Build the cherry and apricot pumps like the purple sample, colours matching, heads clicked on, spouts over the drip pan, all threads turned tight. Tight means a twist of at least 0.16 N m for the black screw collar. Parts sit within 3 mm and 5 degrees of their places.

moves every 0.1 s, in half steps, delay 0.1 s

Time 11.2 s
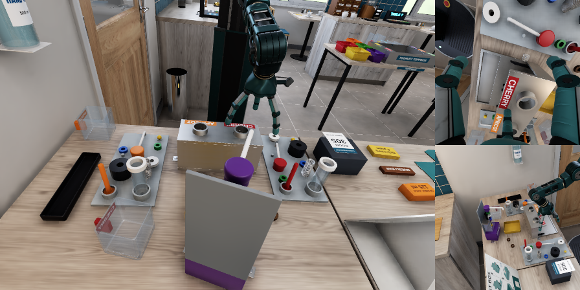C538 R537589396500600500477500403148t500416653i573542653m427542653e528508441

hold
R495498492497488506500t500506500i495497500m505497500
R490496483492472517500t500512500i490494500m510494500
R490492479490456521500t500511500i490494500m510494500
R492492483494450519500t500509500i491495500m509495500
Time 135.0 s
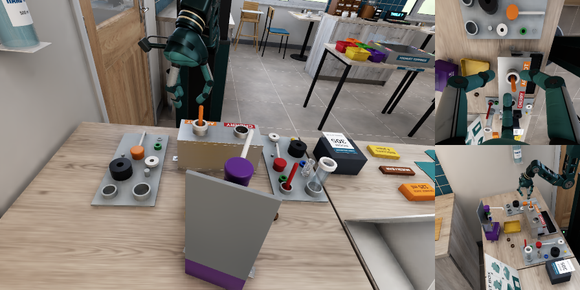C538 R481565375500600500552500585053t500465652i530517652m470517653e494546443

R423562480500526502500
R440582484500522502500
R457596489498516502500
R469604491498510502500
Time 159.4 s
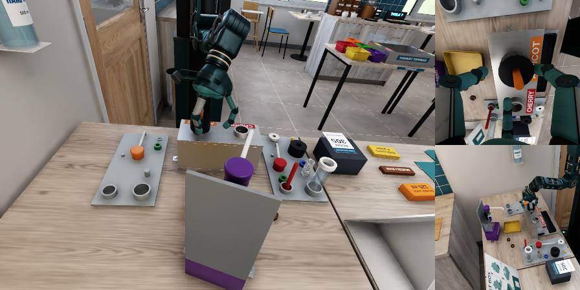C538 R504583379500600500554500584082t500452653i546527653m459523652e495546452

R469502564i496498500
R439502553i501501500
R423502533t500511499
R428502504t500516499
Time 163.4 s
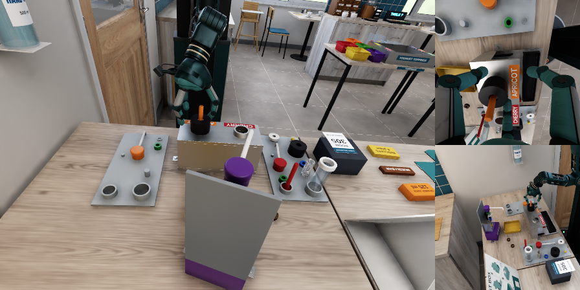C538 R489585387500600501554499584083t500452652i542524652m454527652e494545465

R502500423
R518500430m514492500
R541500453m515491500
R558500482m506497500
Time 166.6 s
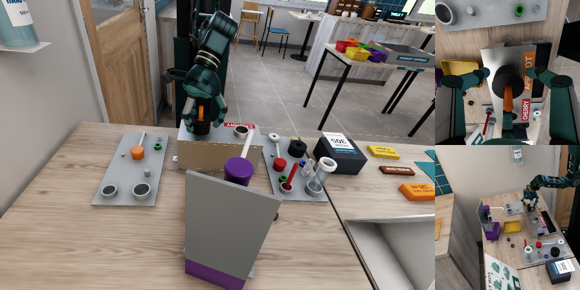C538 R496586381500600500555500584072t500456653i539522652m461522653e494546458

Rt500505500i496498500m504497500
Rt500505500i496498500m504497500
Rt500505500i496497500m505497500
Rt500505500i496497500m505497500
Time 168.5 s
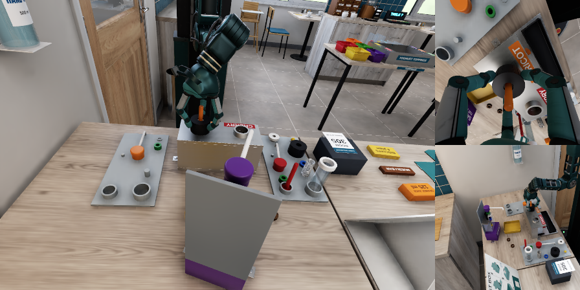C538 R496586381500600500592500539052t500467652i531518652m470517652e496546449

R500498500500528500500
Rm514492495
hold
hold
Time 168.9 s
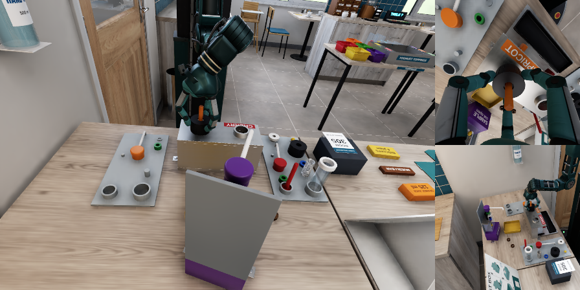C538 R496586381500600500598500519052t500467652i531518652m471517652e497546446

R500500502t500506499i491495498m507496498
R500502502t500499500i500500501m501500500
Ri501500500m499500500
Rt500499500i501501500m499501500
R500500500502502500500t500499500i502501500m498501500
R500494500502498500500t500498500i503501500m498501500
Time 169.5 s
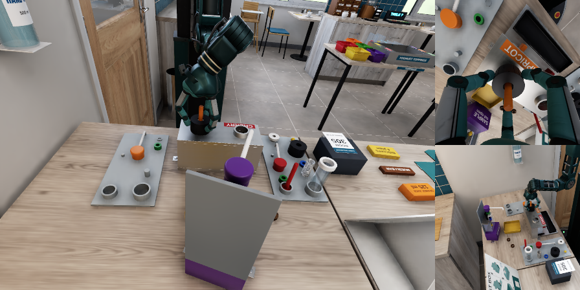C538 R496586381500600499598500518056t500465652i533519653m469518653e497546446

R500474500500480500500t500492500i506503500m493504500
R500450500500462500500i504502500m494503500
R500430500500456500500
R498424498500462500500
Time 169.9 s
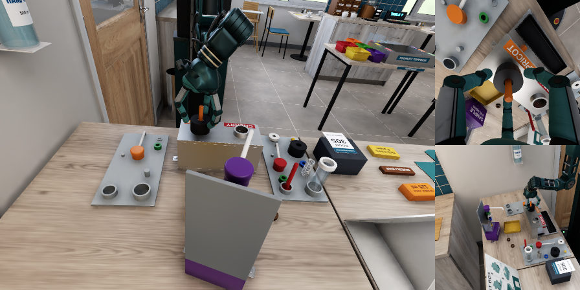C538 R496581381500600500595500531067t500458653i537521653m464521653e497546446

R482454486
R463492472500498500500
R440520462500510500500
R424534464500512500500
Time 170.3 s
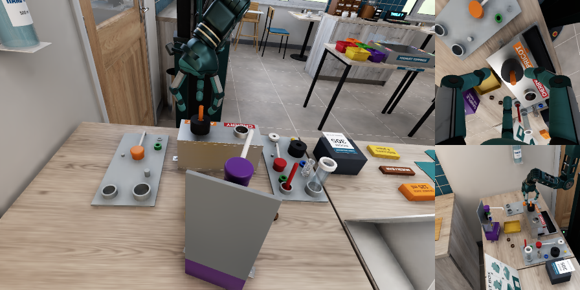C538 R492571378500600500589500546070t500457652i537522653m463522653e497546443

R415546479500512500500
R415554499498512500500
R422562525498512502500
R432566542498510502500
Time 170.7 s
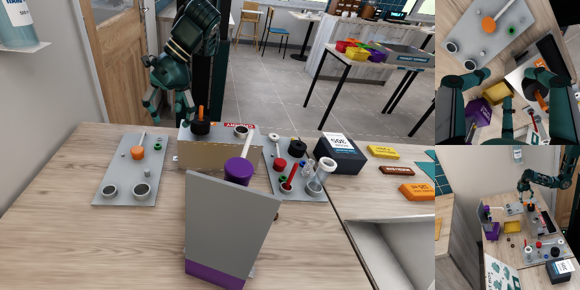C538 R476580374501600501592499538070t500457652i537522653m463522653e495546442

R445572552498508502500
R458578555500506500500
R470582554500504500500
R479580547
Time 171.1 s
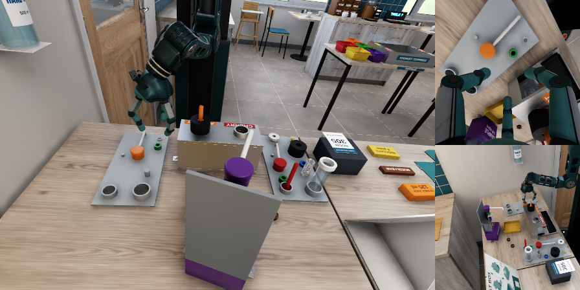C538 R464595383501600500594499533070t500457652i537522653m463522653e495546453

R489570531
R496556517
R499532506
hold
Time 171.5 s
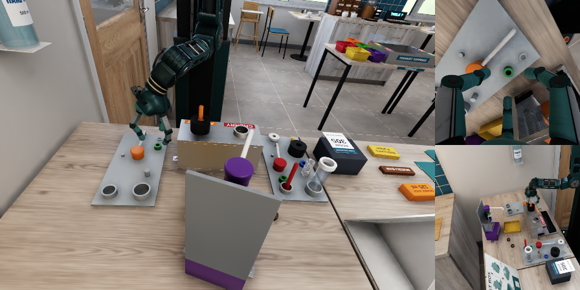C538 R461609390501600500595499532070t500457652i537522653m463522653e497546459

hold
hold
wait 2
R500498502
hold
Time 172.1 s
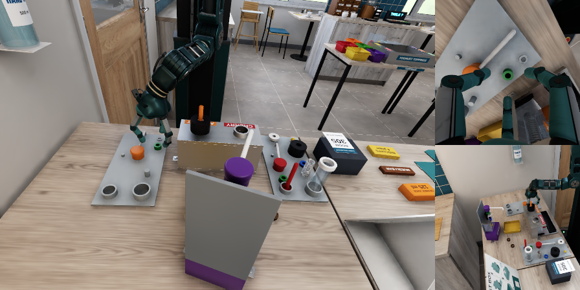C538 R461611391500600500595500532070t500457652i537522653m463522653e497546459

hold
hold
R500506500t500506500i495497500m505497500
R500512500t500511500i490494500m510494500
R498516500t500512500i489494500m511494500
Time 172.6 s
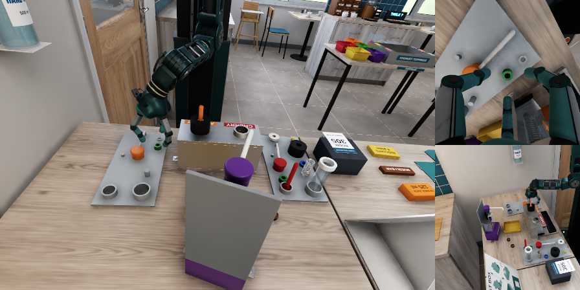C538 R461611391500600500595500532065t500460653i535520653m465520653e498546459

R498516500t500511500i490494500m510494500
R500518500t500504499i495497498m505497498
R502518500t500501500i498499500m502499500
R502518500t500502499i498499499m502499499
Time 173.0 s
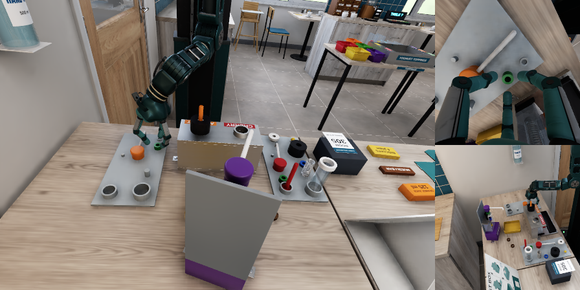C538 R461615391500600500595500532040t500471652i524514652m476514652e497546459

R500516500t500505499i494497499m506497499
R500512500t500499500i499500500m500500501
R500510500t500502500i496498499m503498499
Rt500499501i502501501m498501501
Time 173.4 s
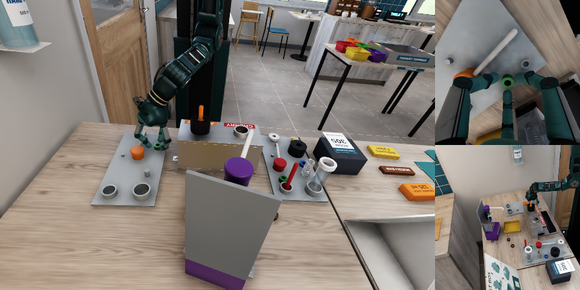C538 R461618391500600500595500532034t500474651i521512651m478512652e497546458

Rt500502500i497499500m503498499
Rt500500501i502501501m498501501
hold
Rt500502501i499499501m501499501
Rt500505500i496498500m504498500
Rt500506500
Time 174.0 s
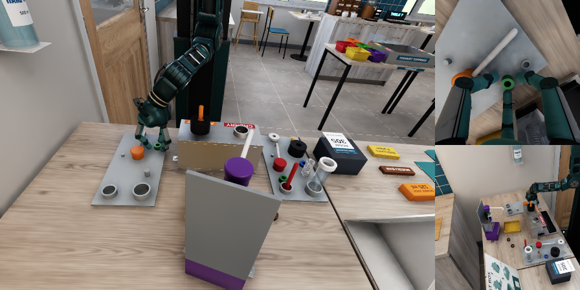C538 R461618391500600500595500532035t500474653i522513652m477513652e497546458

Rt500506500i495497500m505497500
Rt500506500i496498500m504498500
Rt500506500i496498500m504498500
Rt500502499i499499499m501499499
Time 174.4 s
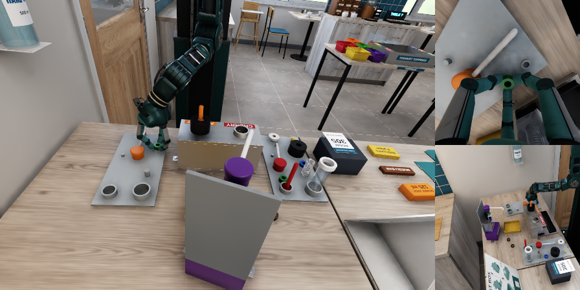C538 R461618391500600500595500532023t500481653i517510653m482510653e497546458

Rt500504497i494497497m506497497
Rt500507496i490494495m510494495
Rt500509495i489494494m512493494
R500496500
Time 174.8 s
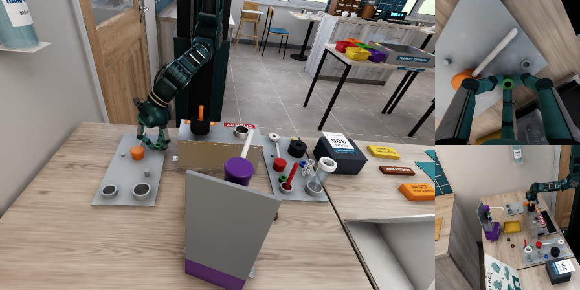C538 R461618391500600500595500532020t500483652i516509652m484509652e497546458

R500472500m511494495
R500444500t500508497
R506416499500498500500i490494495
R514398496500494500500
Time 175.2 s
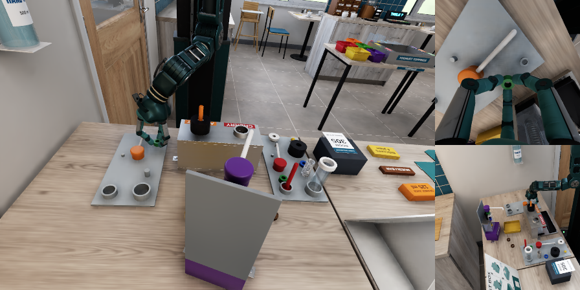C538 R461613391500600500595500532019t500483652i516509652m484509652e497546459

R523390493500490500500
R533390490502486500500
R547396487502480500500
R559402483500476500500
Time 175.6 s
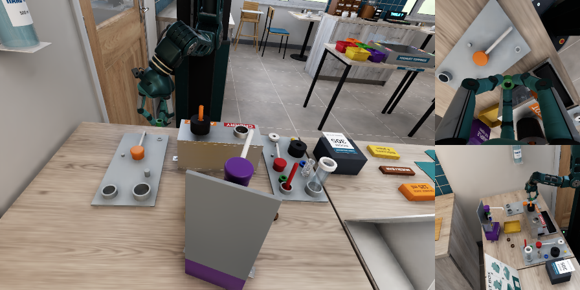C538 R465591390500600500593500538019t500483652i516509652m484509652e497546460

R570410480500470498500
R578418477502466498500
R588434474502460500500
R591450472502460500500
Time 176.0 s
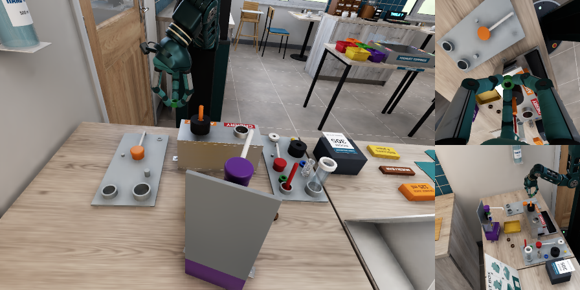C538 R479572386500600500583501556019t500483652i516509652m484509652e495546454

R578476477500466498500
R559498483500476498500
R531506491500488498500
hold
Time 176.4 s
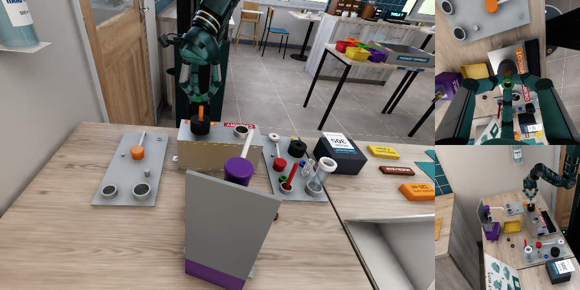C538 R495566382499600500567501574019t500483652i516509652m484509652e496546448

hold
hold
hold
R500508500
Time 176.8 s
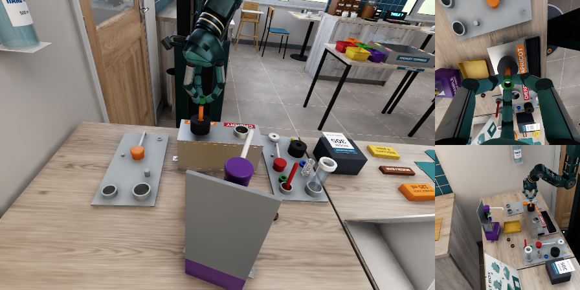C538 R496566381500600500566500575019t500483652i516509652m484509652e496546447

R500516500
R500520500
R500522500
R500532500
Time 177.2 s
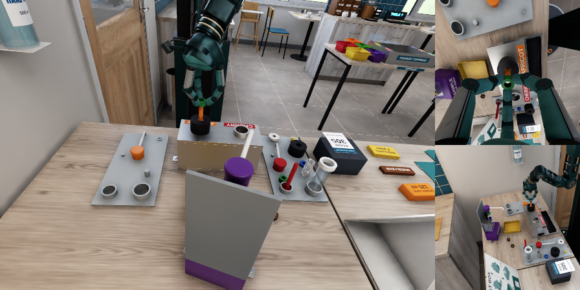C538 R496569381500600500566500575019t500483652i516509652m484509652e496546450

R500540500
R500544500
R500542500
R500528500
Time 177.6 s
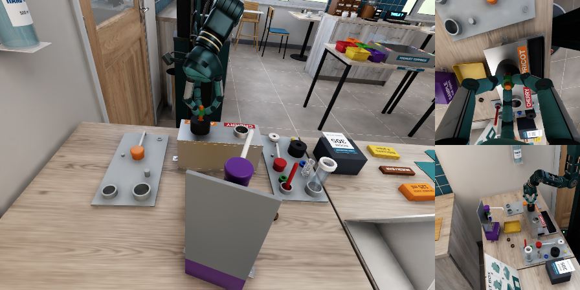C538 R496576381500600500566500575019t500483652i516509652m484509652e495546453

hold
hold
hold
R500500500t500504498i495497498m506497497
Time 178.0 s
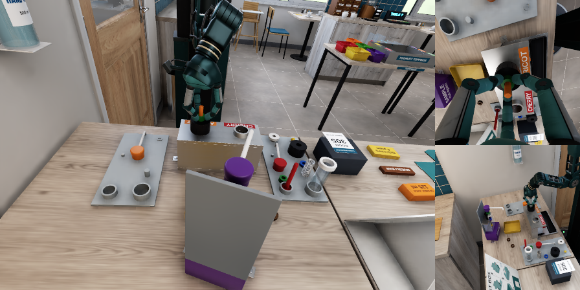C538 R496580381500600500566500575019t500483652i516509652m484509652e494546455

R500502500t500501500i499500500m501500500
Rt500499500i501500500m499500500
R500500500t500498500i501501500m499501500
Rt500498500i502501500m498501500
R500494500t500497500i502501500m498501500
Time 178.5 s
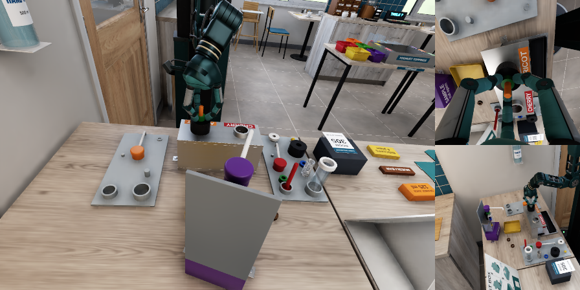C538 R496580381500600500566500575023t500481652i517510652m482510652e494546455

R500474500t500491500i507504500m493504500
R504452498500498500500t500486500i512507500m488507500
R527446491500488500500t500486500i512507500m488507500
R555456484500474500500
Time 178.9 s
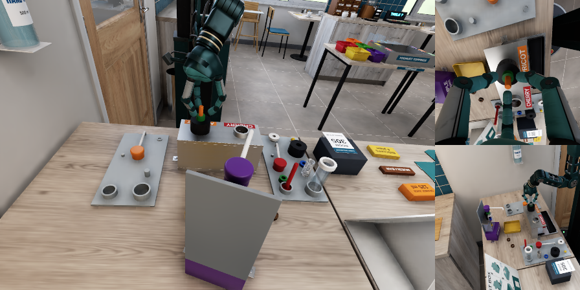C538 R497574381500600499565500576044t500469653i526515652m474515652e495546453

R580478475502464500500
R597500469502460500500i502501500
R607514468500458500500
R607518468500460500500
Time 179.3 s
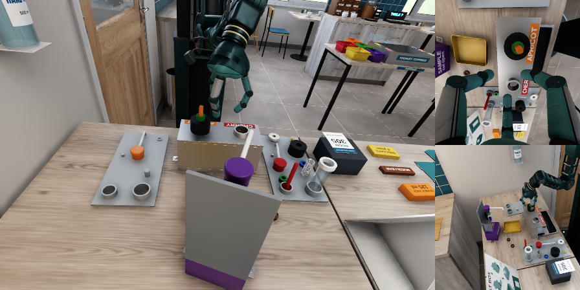C538 R514570376499600500544500590057t500463653i531518652m468518652e498546444

R605518468500462498500
R605520468500464498500
R607520468500466498500
R605520468500470498500
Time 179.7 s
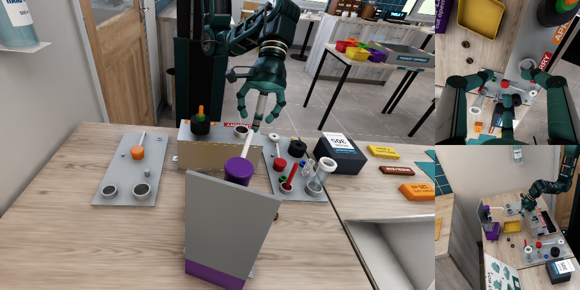C538 R536574369499600500518500598057t500463653i532518652m468518652e505545437

R605522466500472498500
R605522466500472498500
R605522468500474498500
R605522468498476498500
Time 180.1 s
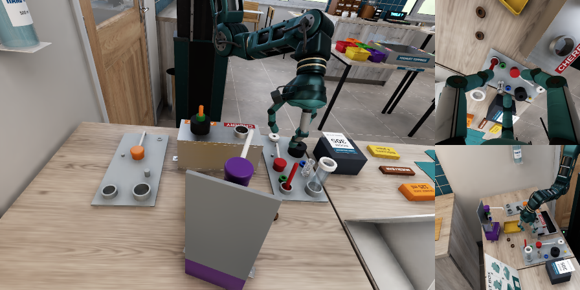C538 R558579362499600501497499600057t500463653i532518652m468518652e515541428

R601522469498480498500
R597520469500482498500
R578516475500484498500
R556512482500488498500
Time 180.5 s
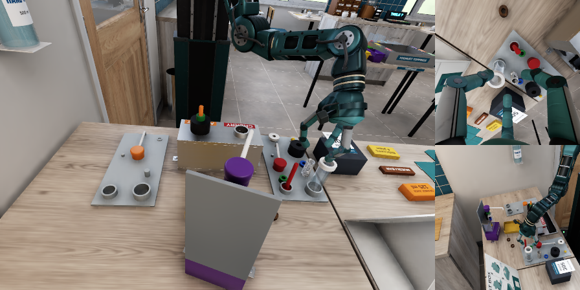C538 R578583356499600501483499598057t500463653i532518652m468518652e527533420

R529508491
hold
hold
hold
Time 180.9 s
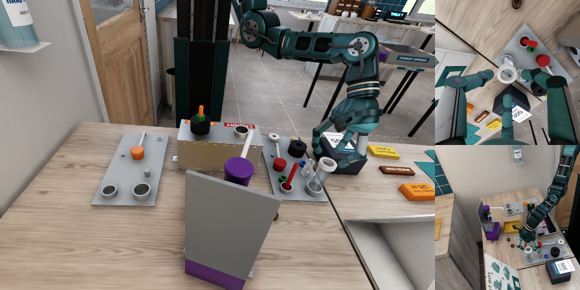C538 R584584354499600501479499598057t500463653i532518652m468518652e533529416

hold
R500500498
R500502498
hold
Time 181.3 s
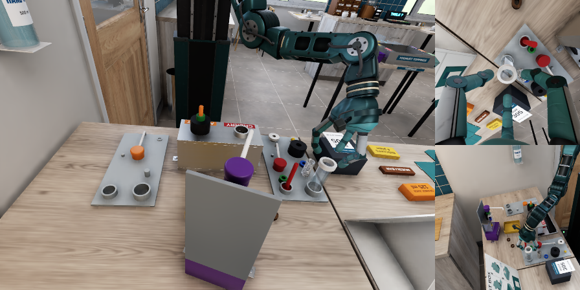C538 R584584354500600500479500598057t500463653i532518652m468518652e532529416

hold
hold
R500512500
R500524498
R500536498
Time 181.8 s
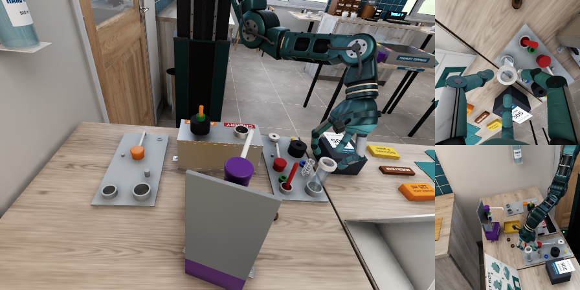C538 R584586354500600500479500598057t500463653i532518652m468518652e532529416

R498538500
R498526500
R500510500
hold
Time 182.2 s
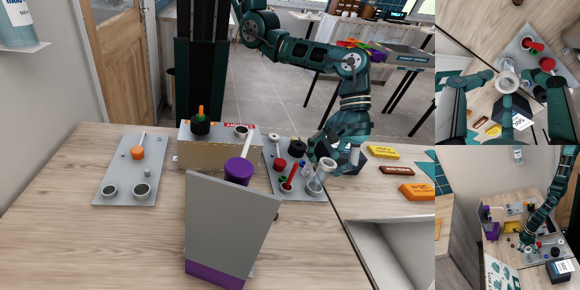C538 R584592354500600501479499598057t500463653i532518652m468518652e532529416

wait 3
Rt500505500i496498500m504498500
hold
Rt500505500i496498500m504498500
Rt500505500i496498500m504498500
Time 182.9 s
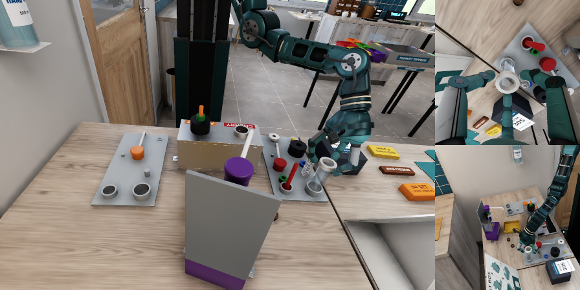C538 R584592354500600500479500598051t500467653i529517652m470517652e533529416

Rt500505500i496498500m504498500
Rt500505500i496498500m504498500
Rt500505500i496498500m504498500
Rt500504498i495497498m505497498
